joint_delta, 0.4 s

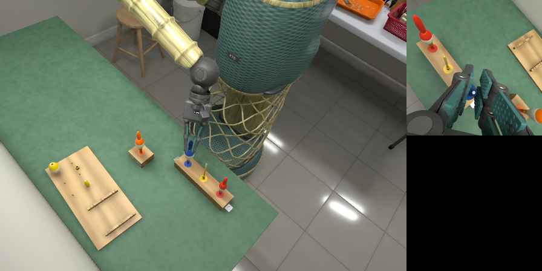R joints 118 19 70 122 -104 -57 75, 618 164 985, 44 29 -85, 58 -82 2, 13. Torso joints 572. Base. Camera 1005 439 1735, -48 -30 -82, -67 73 13

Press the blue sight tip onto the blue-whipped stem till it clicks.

R493494493500486503511487 B500500500
